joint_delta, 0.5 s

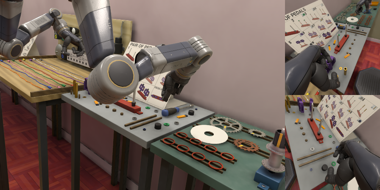R joints 87 34 -76 91 71 -84 -42, 401 -274 124, -19 22 -96, 76 65 -1, 18, tips 17 24 106, 17 70 107, 6 43 74, -10 40 66, -22 39 60. L joints 76 26 -49 95 70 -109 -36, 364 265 188, -31 -35 -88, -74 67 0, 18, tips 17 -24 106, 17 -70 108, 6 -43 75, -10 -40 66, -21 -39 60. Torso joints 691. Base. Camera -260 -757 390, 72 63 -30, 68 -73 9

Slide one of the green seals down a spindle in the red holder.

R459429448413348718417499t500500500i500500500m500500500r500500500l500500500 L501499500500500500500501t500500500i500500500m500500500r500500500l500500500 B500500500
